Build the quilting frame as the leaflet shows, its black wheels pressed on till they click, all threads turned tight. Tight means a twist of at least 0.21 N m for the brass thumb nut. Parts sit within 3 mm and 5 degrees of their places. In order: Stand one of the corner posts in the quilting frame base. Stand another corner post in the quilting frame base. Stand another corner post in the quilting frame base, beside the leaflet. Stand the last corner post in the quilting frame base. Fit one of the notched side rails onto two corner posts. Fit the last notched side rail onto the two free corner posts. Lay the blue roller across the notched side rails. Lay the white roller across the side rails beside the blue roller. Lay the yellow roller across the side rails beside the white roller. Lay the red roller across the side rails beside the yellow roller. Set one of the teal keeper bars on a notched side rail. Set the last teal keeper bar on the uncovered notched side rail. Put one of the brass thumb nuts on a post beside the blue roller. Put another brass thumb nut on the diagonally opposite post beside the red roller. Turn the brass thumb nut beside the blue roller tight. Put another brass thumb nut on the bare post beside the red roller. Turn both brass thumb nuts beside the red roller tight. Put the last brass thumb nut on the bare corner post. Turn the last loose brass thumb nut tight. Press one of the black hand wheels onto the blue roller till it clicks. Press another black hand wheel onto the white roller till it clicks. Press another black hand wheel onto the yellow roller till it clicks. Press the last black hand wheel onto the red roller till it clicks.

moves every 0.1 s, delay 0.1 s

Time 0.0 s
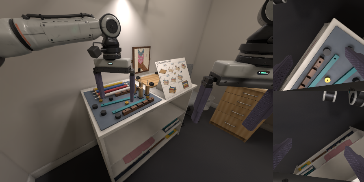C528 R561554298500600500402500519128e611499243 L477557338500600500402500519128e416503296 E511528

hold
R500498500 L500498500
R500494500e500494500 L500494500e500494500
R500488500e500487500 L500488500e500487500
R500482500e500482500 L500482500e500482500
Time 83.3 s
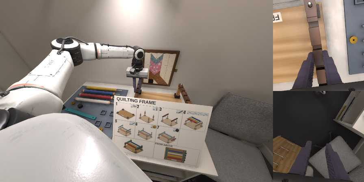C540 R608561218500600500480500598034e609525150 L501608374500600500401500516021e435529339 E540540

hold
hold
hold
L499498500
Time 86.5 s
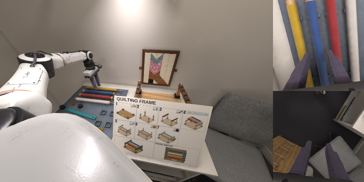C540 R608561218500600501480500598034e609525150 L416621403500600500484500401041e409538330 E540540

hold
hold
L500511500
L500521499
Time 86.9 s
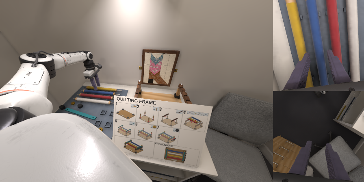C540 R608561218500600501480499598034e609525150 L416622403500600500484500401041e409539330 E540540

L500525499
L500523500
L500520501e508504505
L500517501500500500460
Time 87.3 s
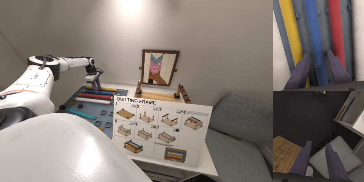C540 R608561218500600500480500598034e609525150 L416632403500600500484500401041e412541332 E540540

L500510500
hold
L500500500
hold
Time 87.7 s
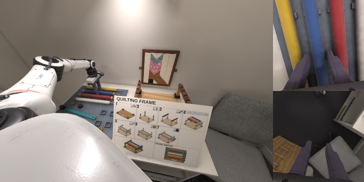C540 R608561218500600500480500598034e609525150 L416635403500600500484500401028e413542332 E540540

hold
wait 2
L500485500
L502469500
L510457499501499499500
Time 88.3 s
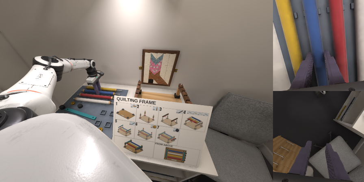C540 R608561218500600500480500598034e609525150 L416631403500600500484500401027e411540331 E540540

L520454497
L531458496501500500500
L538465495501501500500
L543471494501500499500
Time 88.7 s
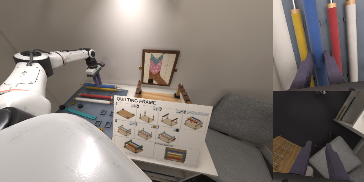C540 R608561218500600500480500598034e609525150 L427612402500600502484502401027e407535328 E540540

L547476494501500499500e508489504
L549480494502500500500
L550482494502500500500
L551485494502500499500
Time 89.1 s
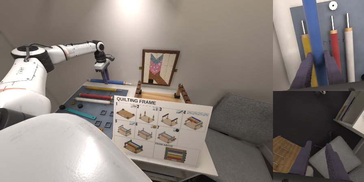C540 R608561218500600500480500598034e609525150 L447603399500600505485505401027e411531331 E540540

L551487494
L551489493502501499500
L552490493502501499500e524489509
L552490494502500499500e528488509
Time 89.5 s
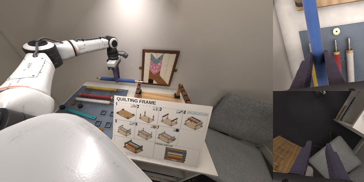C540 R608561218500600500480500598034e609525150 L469597396501600507484508402027e421527335 E540540

L552491494502500499500e531490509
L552493493e533492508
L552494493502500499500e535494508
L552495494e536494505
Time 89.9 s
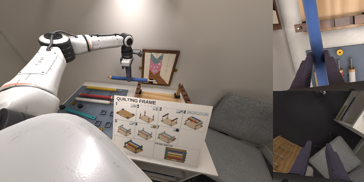C540 R608561218500600500480500598034e609525150 L492594393502600510484510402027e436523339 E540540

L552495494503501499500e539496505
L552496493e541496502
L552498493502500500500
L552500494502500500500
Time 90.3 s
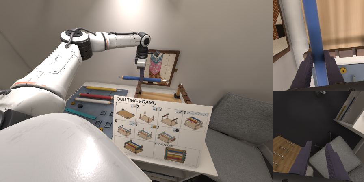C540 R608561218500600500480500598034e609525150 L515592390502599513484513402027e454522339 E540540

L552503494503500499500
L550509494503500499500
L545515494
L531520496502501499500
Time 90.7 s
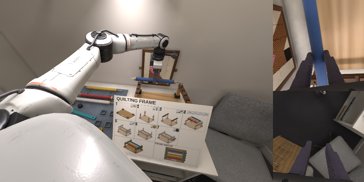C540 R608560218500600500480500598034e609525150 L537595388502599516484516403027e475526336 E540540

L516520498
L505512500e505503499
hold
hold
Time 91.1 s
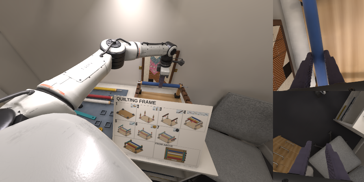C540 R608560218500600500480500598034e609525150 L544602387503598517484518403027e478528335 E540540

hold
L499506500
L500513500
L500517499
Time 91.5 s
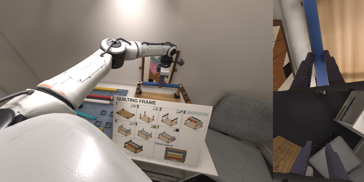C540 R608561218500600500480500598034e609525150 L544604387503598517484518403027e478530336 E540540

L500514499
L500508500
hold
hold
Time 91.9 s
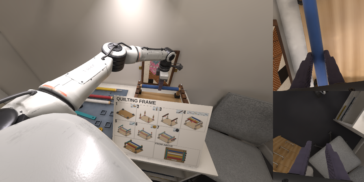C540 R608561218500600500480500598034e609525150 L544609387503598517484518403027e479532336 E540540

hold
L500500500500500500510
hold
hold
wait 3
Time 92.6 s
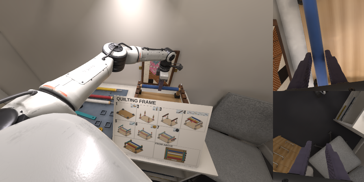C540 R608561218500600500480500598034e609525150 L544609387503598517484518403037e479532336 E540540

L500492500
L499477500
L491469499499500500500
L476471498
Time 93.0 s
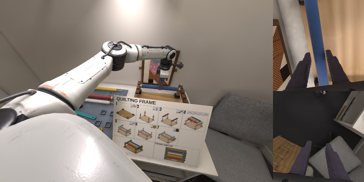C540 R608561218500600500480500598034e609525150 L543602387503598517483518403037e476528336 E540540

L461481497498500500504e456482509
L450490497498500500500e446485508
L445498496498499500500
L444503495497500501500
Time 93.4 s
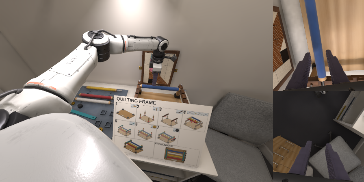C540 R608561218500600501480499598034e609525150 L525595385503599516484516403041e454522339 E540540

L444506496497500501500
L445508496497500501500
L445509496497500501500
L445510496e455506490
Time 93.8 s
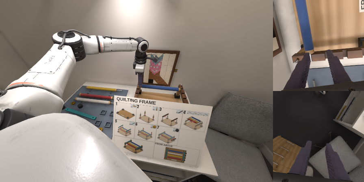C540 R608561218500600501480499598034e609525150 L501598384502599512484512402041e432525338 E540540

L445510496498499501500
L445510496497499501500
L445510495497500501500
L445510496498500501500
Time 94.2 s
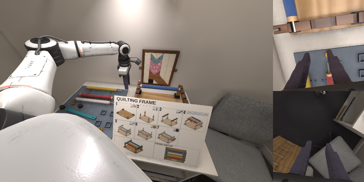C540 R608561218500600501480499598034e609525150 L477602382502600509484509402041e413530331 E540540

L446510496498500501500
L445510496497500501500
L446510496
L445510496498500501500
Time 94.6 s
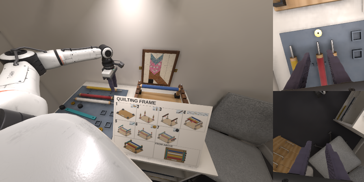C540 R608561218500600501480499598034e609525150 L453607380501600506484506401041e398537321 E540540

L445510496498500501500
L445511496498499501500
L447514496498499501500
L448517496498500501500e488514483
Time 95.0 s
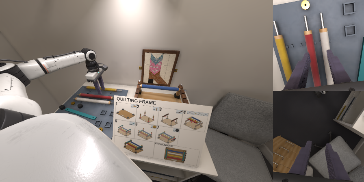C540 R608561218500600501480499598034e609525150 L429612378501600503485503401041e388543311 E540540

L457519497498500501500
L471520498
L484515499499500501500
L494507500
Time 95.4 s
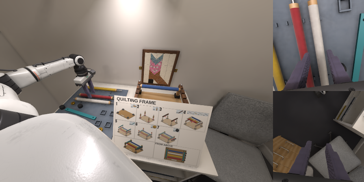C540 R608561218500600501480499598034e609525150 L413620377500600500485500401041e386546307 E540540

hold
hold
hold
L501510500
L501520500
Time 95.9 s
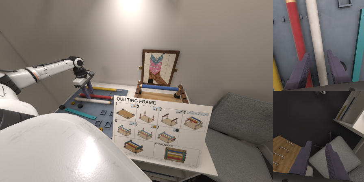C540 R608561218500600500480500598034e609525150 L412621377500600500484500401041e386546307 E540540

L500524500
L500523500
L500521500
L500517500500500500460
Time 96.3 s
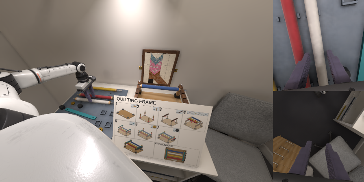C540 R608561218500600500480500598034e609525150 L412631377500600500484500401041e387545309 E540540

L500510500
hold
L500501500
hold
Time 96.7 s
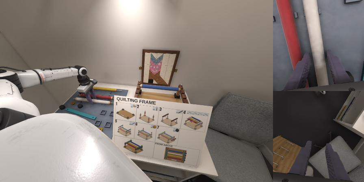C540 R608561218500600500480500598034e609525150 L412635377500600500484500401031e388544310 E540540

hold
hold
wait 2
L501485501
L503468500
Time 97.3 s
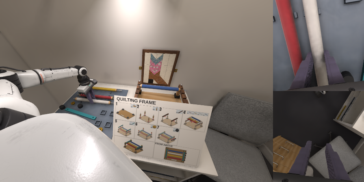C540 R608561218500600500480500598034e609525150 L412633377500600500484500401027e387544310 E540540

L511457499
L520454499
L531458500500500500500
L539465500
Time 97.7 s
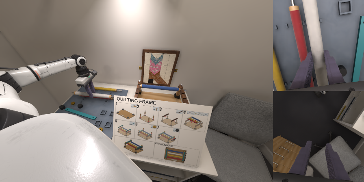C540 R608561218500600500480500598034e609525150 L421614377500600500485500401027e387544310 E540540

L545471499
L548476498
L549480499
L550483499
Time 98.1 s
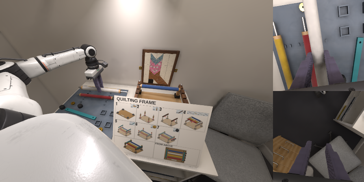C540 R608561218500600500480500598034e609525150 L441603377500600500485500401027e394539318 E540540

L551485499
L552487499
L552488499
L552489499
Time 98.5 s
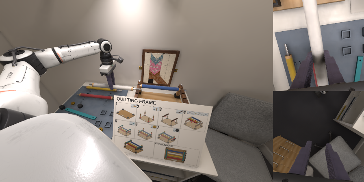C540 R608561218500600500480500598034e609525150 L463598376499600500485500401027e406533328 E540540

L553491499e535485519
L553492499e537485517
L552493499e539486515
L552494499500501499500
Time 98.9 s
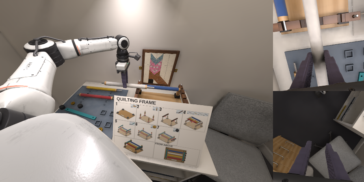C540 R608561218500600500480500598034e609525150 L486594375500600500485500401027e423527336 E540540

L553494499
L553495499
L553496498
L553498499
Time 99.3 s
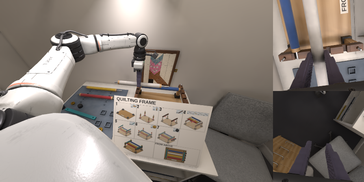C540 R608561218500600500480500598034e609525150 L510592375500600499484499401027e443524340 E540540

L553500499
L552504499e554500497
L550510499
L546515499
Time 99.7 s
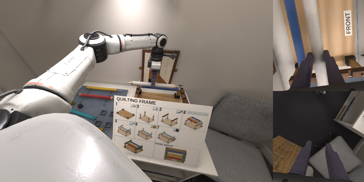C540 R608561218500600500480500598034e609525150 L532594374500600499484499401027e467525338 E540540

L531520500
L516520501
L505512501
hold
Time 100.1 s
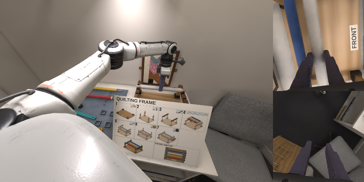C540 R608561218500600500480500598034e609525150 L542602374500600500484500401027e477530336 E540540

hold
L500499500
hold
L500503500
L500510499
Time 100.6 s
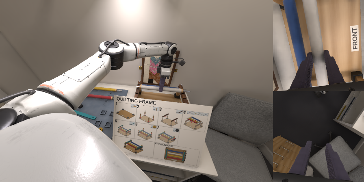C540 R608561218500600500480500598034e609525150 L542602374500600500484500401027e476530336 E540540

L500515499
L499516500
L499511501
L500505500
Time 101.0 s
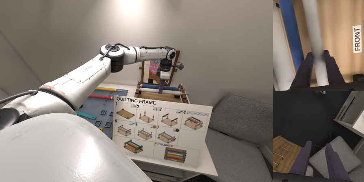C540 R608561218500600500480500598034e609525150 L541609374500600500484500401027e476534337 E540540

hold
hold
L500500500500500500510
hold
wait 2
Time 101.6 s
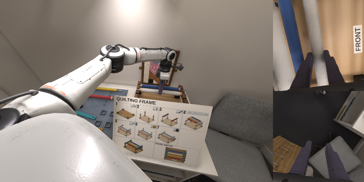C540 R608561218500600500480500598034e609525150 L541609374500600500484500401037e477534337 E540540

L500498500
L500485500
L497472501e496483499
L485469505501500500500
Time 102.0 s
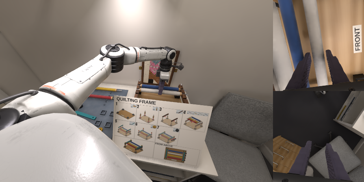C540 R608561218500600500480500598034e609525150 L541604374500600500484500401037e476530336 E540540

L470475510503500500504
L457485514503500500500
L450494517503500499500
L448500518504500499500
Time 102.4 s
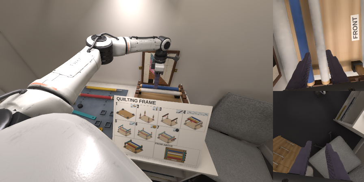C540 R608561218500600500480499598034e609525150 L527595379501600504484504401037e458525340 E540540

L448504517504500500500e452499501
L449506517504500500500e455500498
L448508517504500500500e456504496
L448509518504500500500e457506493
